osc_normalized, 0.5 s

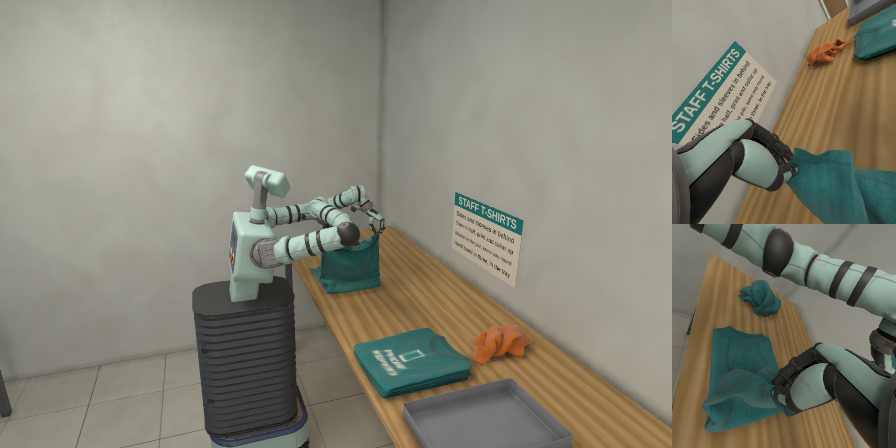R 371 -4 269, 0 1 -100, 70 72 1, 0, tips 13 37 102, 18 47 105, 4 46 104. L 612 0 270, -1 0 -100, -82 57 1, 0, tips 15 -34 102, 18 -47 105, 3 -46 104. Base. Camera -139 -1846 960, 27 91 -31, 96 -29 -1

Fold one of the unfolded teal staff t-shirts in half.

[0.013, 0.124, -0.390, -0.007, -0.007, 0.023, 1.00, 0.000, 0.000, 0.000, 0.000, 0.000, 0.000, 0.000, 0.000, 0.000, -0.004, 0.122, -0.391, 0.000, 0.000, 0.000, 1.00, 0.000, 0.000, 0.000, 0.000, 0.000, 0.000, 0.000, 0.000, 0.000, 0.000, 0.000, 0.000]
